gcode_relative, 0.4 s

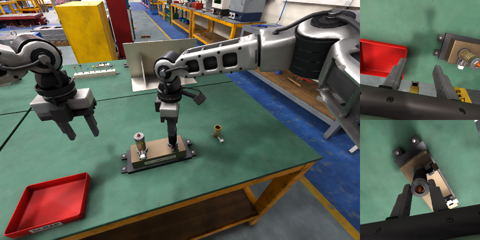R 490 -84 930, 0 0 -100, -95 31 0, 31. L 475 166 983, 0 0 -100, -1 -100 0, 50. Base. Camera 122 -20 1286, 74 -18 -65, -24 -97 0

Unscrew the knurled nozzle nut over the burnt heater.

T1 G91 G1 X0.4 Y-0.2 Z0.5 A-0.1 B0.3 C48.4 S0.0
